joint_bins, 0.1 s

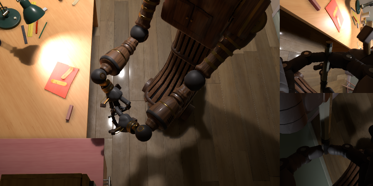R joints 21 -3 78 46 -94 87, 575 -38 174, 2 75 -66, 17 -65 -74, 6, tips 0 -14 129, 23 77 146, 0 10 131, -23 78 145. L joints 43 -10 41 50 -84 63, 654 -67 204, -6 -84 -54, -44 -47 77, 3, tips 0 12 128, 23 -87 141, 0 -8 130, -23 -87 141. Torso joints 869. Camera 1034 272 1579, -37 -20 -91, -59 80 7

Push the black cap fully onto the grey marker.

128 128 128 128 128 128 0 128 128 128 128 128 128 128 128 128 128 128 128 128 128 128 128 128 128 0 128 128 128 128 128 128 128 128 128 128 128 128 128
